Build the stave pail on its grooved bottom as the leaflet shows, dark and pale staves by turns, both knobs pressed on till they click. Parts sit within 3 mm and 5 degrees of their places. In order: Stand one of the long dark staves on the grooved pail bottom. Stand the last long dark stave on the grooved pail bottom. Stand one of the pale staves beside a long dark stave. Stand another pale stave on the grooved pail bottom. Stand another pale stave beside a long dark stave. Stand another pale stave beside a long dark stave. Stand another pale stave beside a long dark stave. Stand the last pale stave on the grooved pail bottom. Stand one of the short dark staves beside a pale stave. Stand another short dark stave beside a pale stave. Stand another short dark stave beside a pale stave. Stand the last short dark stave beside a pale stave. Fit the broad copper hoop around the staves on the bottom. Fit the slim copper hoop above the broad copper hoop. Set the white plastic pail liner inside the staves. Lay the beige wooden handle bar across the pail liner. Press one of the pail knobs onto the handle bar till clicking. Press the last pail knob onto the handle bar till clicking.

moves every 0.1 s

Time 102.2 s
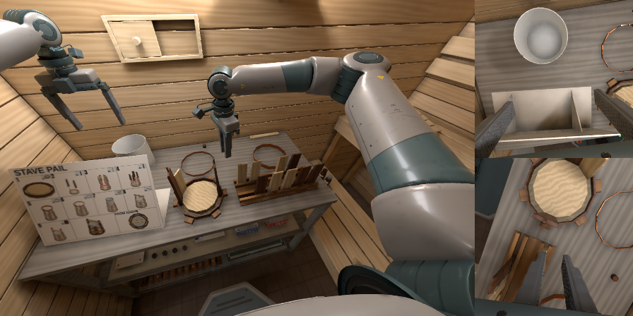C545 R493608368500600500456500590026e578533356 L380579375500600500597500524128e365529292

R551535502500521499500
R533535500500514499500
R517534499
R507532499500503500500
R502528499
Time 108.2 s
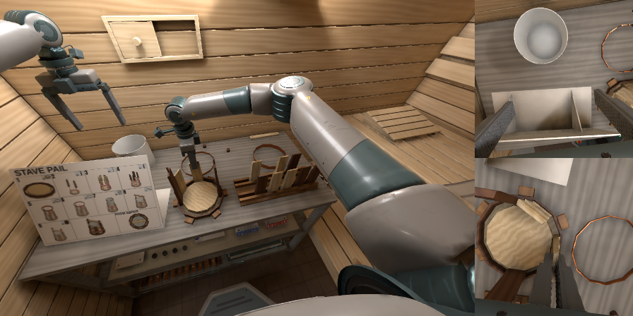C545 R455629370500600500475500597007e538546357 L380579375500600500597500524128e365529292

hold
hold
hold
hold
R501494499
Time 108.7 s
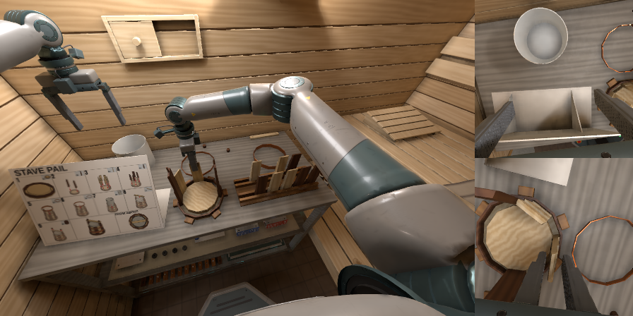C545 R455629370500600500475500597026e538546356 L381579375500600500597500524128e365529292

R501487499
R502477500
R502468500
R508466500
R519471500
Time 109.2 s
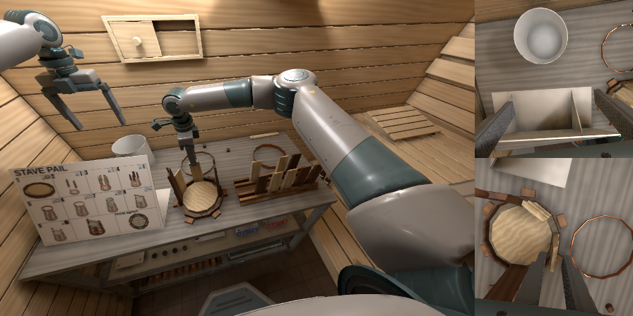C545 R455620370500600500475499597026e540541356 L381579375500600500597500524128e365529292

R536479501
R554485502499501500500
R569490502
R577493502e571494500
R581497501
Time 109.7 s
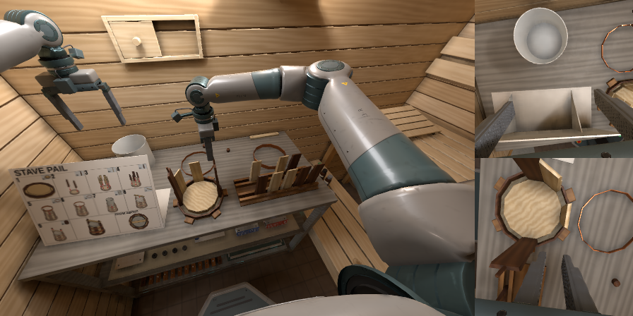C545 R476614371499600500476500597026e561537358 L381579375500600500597500524128e365529292

R581499500
R581502500
R581504500
R576507500
R567509499499500499500e555506482
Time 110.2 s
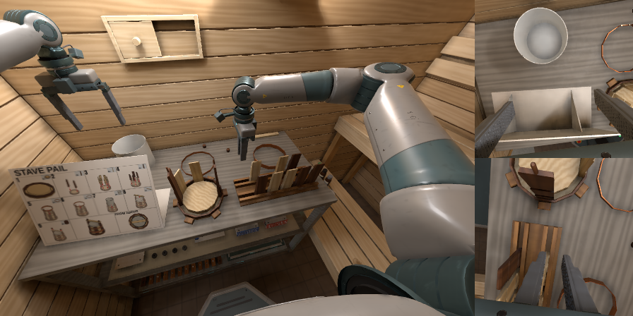C545 R509615372499600500476500597026e592538352 L380579375500600500597500524128e365529292

R550512499
R531517498
R515523498
R505527499
R502526499
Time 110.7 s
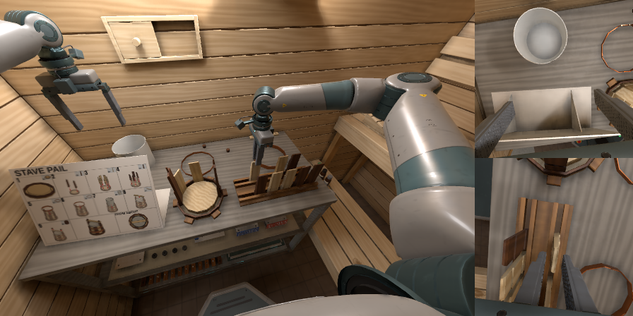C545 R522623372500600499476501597026e603542349 L380579375500600500597500524128e365529292

R501520499
R501513499
hold
hold
hold
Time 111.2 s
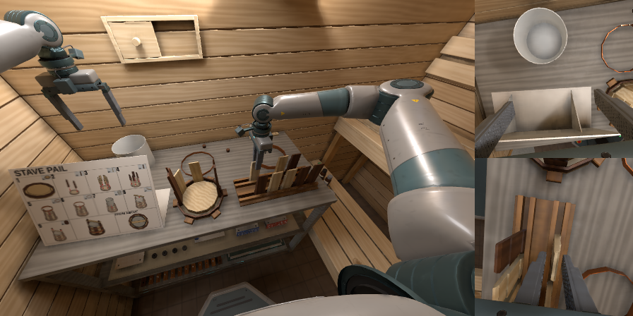C545 R523629372500600499476501597026e603545349 L380579375500600500597500524128e365529292

hold
R500499499500500500474
hold
hold
hold
R500494498
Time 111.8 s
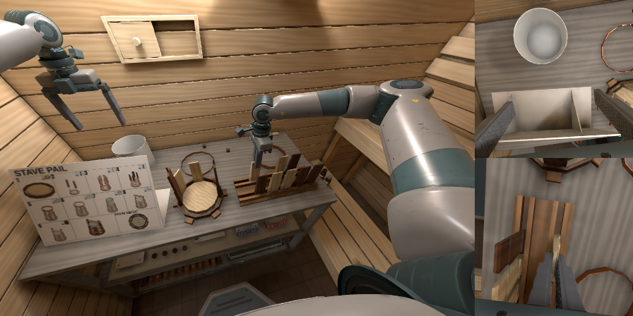C545 R522629372500600499476501597007e603545349 L380579375500600500597500524128e365529292

R500486498
R500476498500501500500
R499468498
R491467498500507500500
R478470499500516500500e478481507
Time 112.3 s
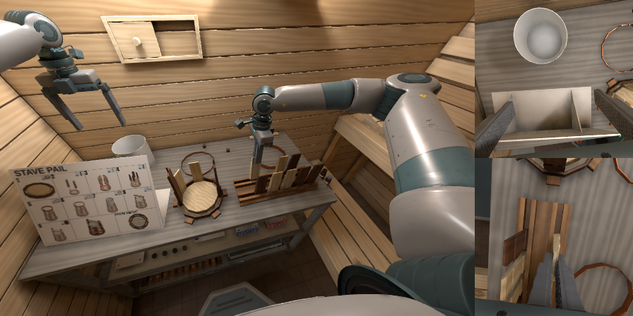C545 R522620372500600500478500598007e603541349 L380579375500600500597500524128e365529292

R459477500500527500500
R442487499500537500500
R430494498500544500500
R425499497500547500500
R425502496501547500500
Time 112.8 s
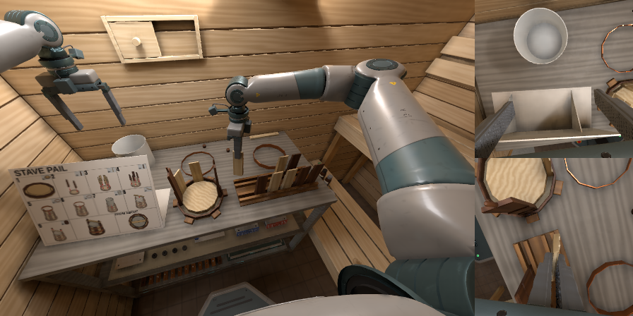C545 R499615372500600499529501596007e582536355 L380579375500600500597500524128e365529292

R429503495501545500500e429497509
R439504493501538501500
R454503493501526501500
R471502494501515501500
hold
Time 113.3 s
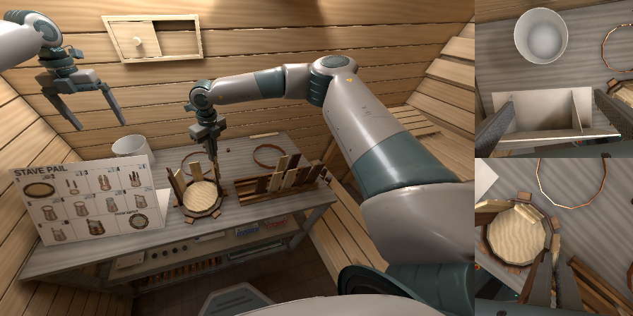C545 R475616370500600500570500571007e559535357 L380579375500600500597500524128e365529292

hold
R500499499
hold
hold
R501503495
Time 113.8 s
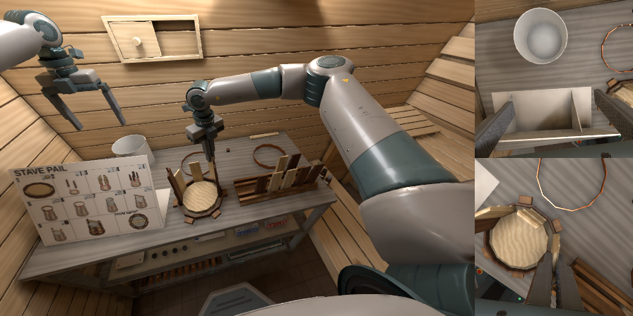C545 R474616370500600500572500570007e557535357 L380579375500600500597500524128e365529292

R503507491
R504511488
R504513488
R503513490
R502512492
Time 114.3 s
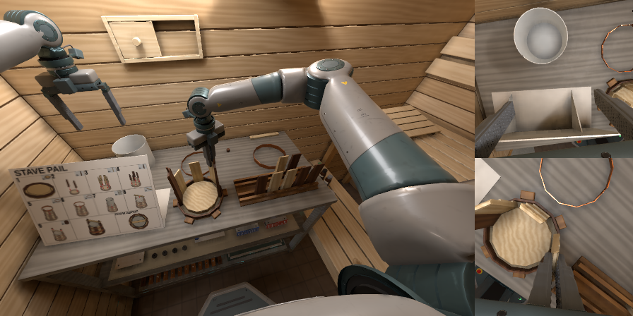C545 R474621366500600500572500570007e558537358 L380579375500600500597500524128e365529292

R501511494
R501511496
R501512497
R502513498
R502512498
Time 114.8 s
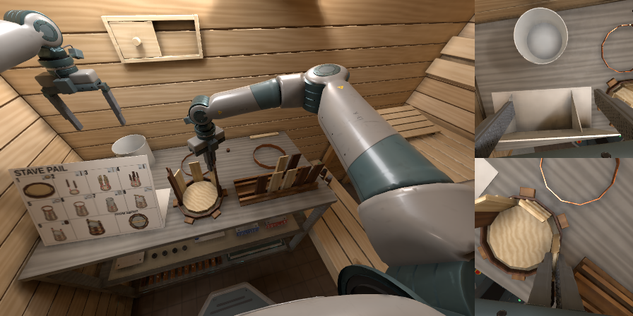C545 R475626365500600500572500570007e558540358 L380579375500600500597500524128e365529292

R502510498
R501506498
hold
R501500499
R501500499
hold
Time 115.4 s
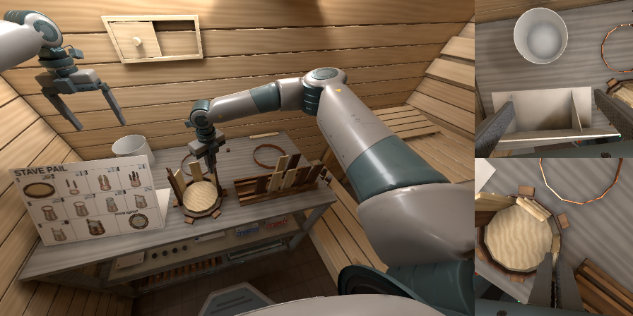C545 R475629365500600500572500570007e558542358 L380579375500600500597500524128e365529292

hold
R501500499500500501519
hold
hold
R501499499500500500500
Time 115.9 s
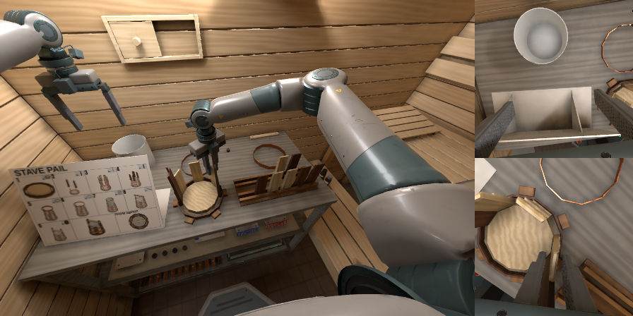C545 R475629364499600500572500570026e558542358 L380579375500600500597500524128e365529292

R501494499
R501487499
R501477500
R502468500
R503466504500497500500
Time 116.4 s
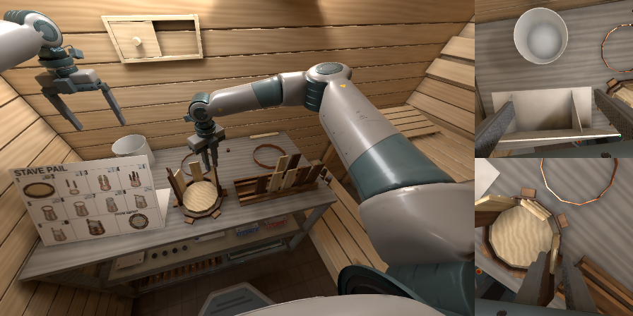C545 R475622365499600500572500570026e559539358 L380579375500600500597500524128e365529292

R504470513500493500500
R511479518500488500500
R521485519500483500500
R536490513500478500500
R554493503500473500500e548499496
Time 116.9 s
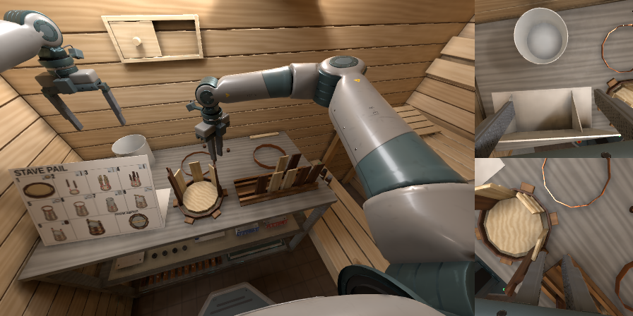C545 R483614371499600500555500584026e565535357 L380580375500600500597500524128e365529292

R567496493500470500500e563499492
R575498485500468500500e572500487
R578500481500466500500
R578501479499465500500
R578502478499466500500
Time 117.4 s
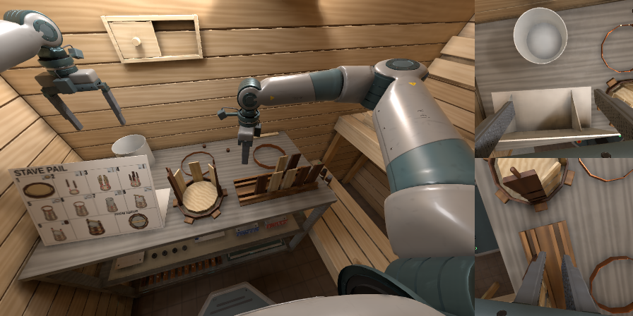C545 R513614365499600500510500599026e594535352 L380579375500600500597500524128e365529292

R578504477499469499500
R575507478500474499500e567510466
R567510479500480499500e559510466
R552513483499486499500e545509472
R533518489499491499500
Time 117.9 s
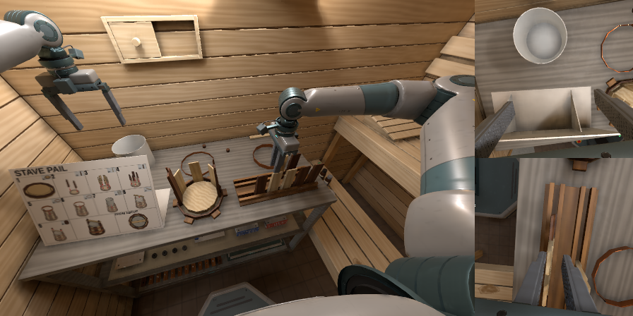C545 R540618358499600500478500598026e621540338 L380579375500600500597500524128e364529293

R517523494
R506527497
R502526498
R500521498
R500514498
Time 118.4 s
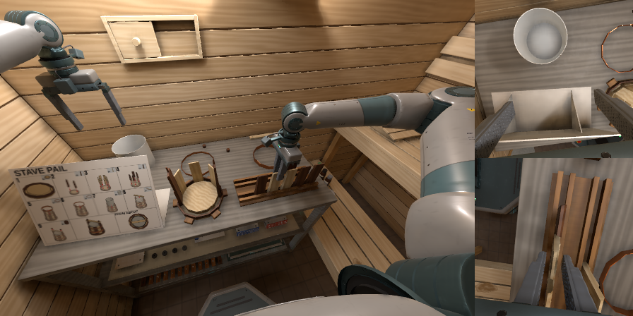C545 R543628357500600499476501597026e624545336 L380579375500600500597500524128e365529292

hold
hold
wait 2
R500498499
R500497499501500500500
R500496499
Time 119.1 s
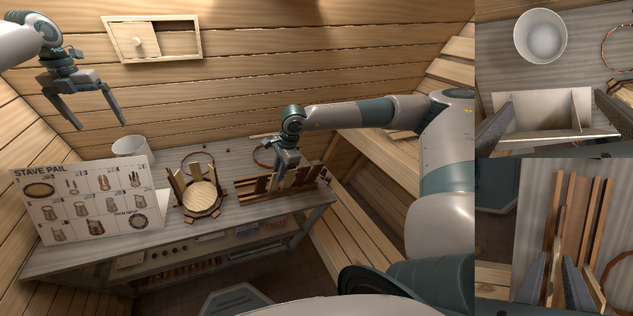C545 R543629357500600499476500597026e624546337 L380579375500600500597500524128e365529292

hold
hold
hold
hold
R500499499500500500474
hold
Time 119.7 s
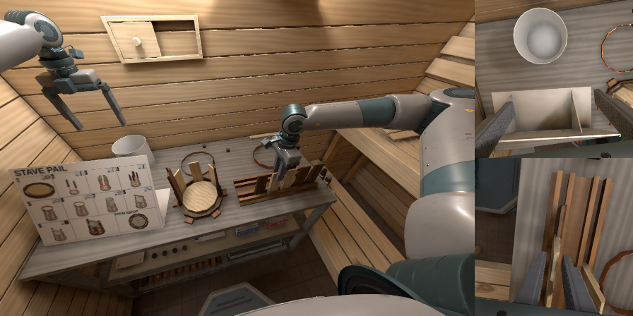C545 R543629357500600500476500597011e624545337 L380579375500600500597500524128e365529293

hold
hold
R500495499
R500487499
R500478499
R500470498500499500500
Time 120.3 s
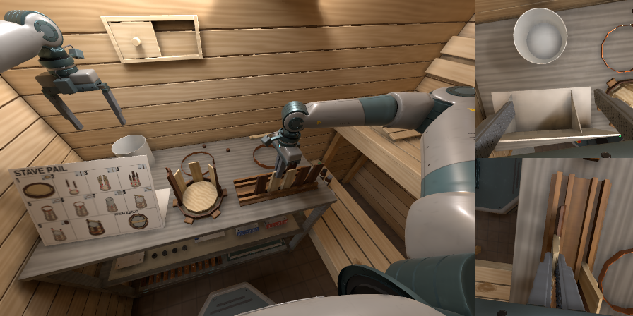C545 R542625357499600500476500597007e624544336 L380579375500600500597500524128e365529292

R501469492500494500500
R500474483500486500500e501486497
R493480473500476500500
R480484467500466500500
R463485464500460500500
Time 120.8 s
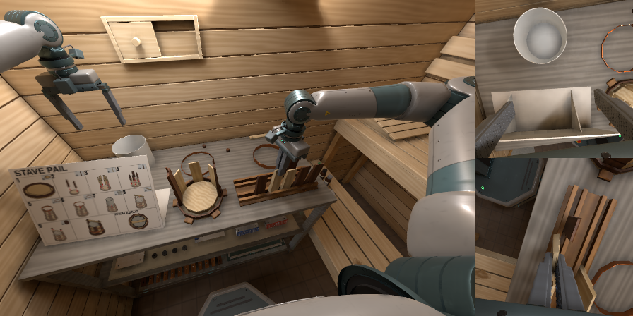C545 R540615350499600500454499589007e624539336 L380579375500600500597500524128e364529293

R447486466499458499500e448487533
R436488469499457500500e434487537
R429490473499458500500e426487537
R426493476500458501500e420491533
R425496480500458501500e418496529
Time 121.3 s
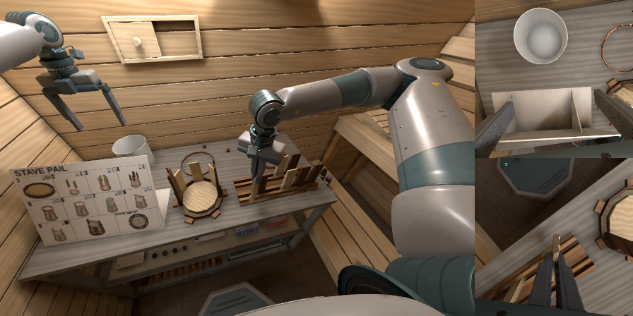C545 R515611338500600500411500546007e599533350 L380580375500600500597500524128e365529292

R426500483500457501500e418501524
R426503487500456501500e420506519
R426506490500456501500e422509514
R426509493500455501500e423513509
R426510494500456501500e424514504
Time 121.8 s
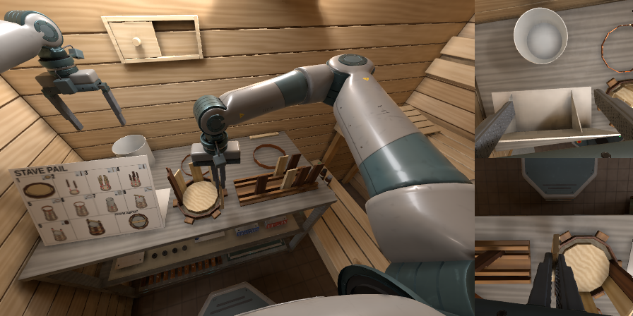C545 R484613333501600499401500484007e564535357 L380580375500600500597500524128e365529292

R425510496500456501500e427515500
R427507496500460501500e428512495
R429505496500465501500
R439502497501474502500
R453501498501484502500
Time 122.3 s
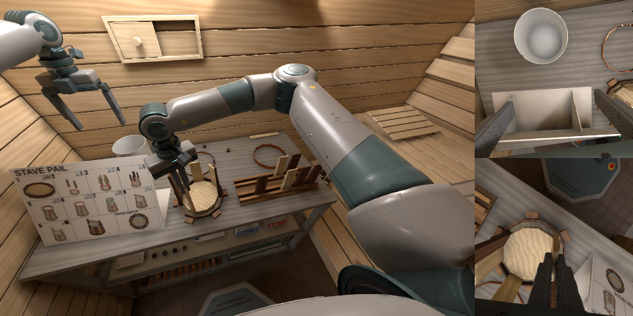C545 R454616331501600498424500435007e535539355 L380580375500600500597500524128e365529292

R471500499
hold
R496499500
hold
hold
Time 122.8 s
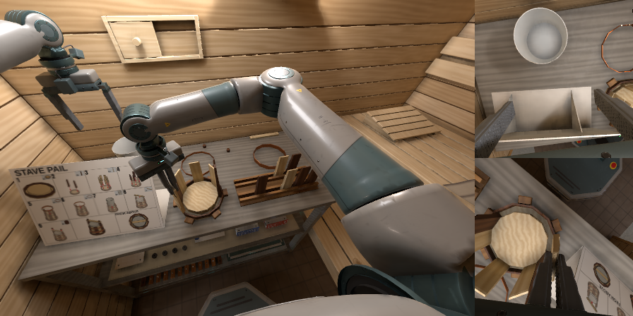C545 R446616331500600499428499430007e528540353 L381579375500600500597500524128e365529292

hold
R501502503
R501506507
R500511510501501500500
R500513510
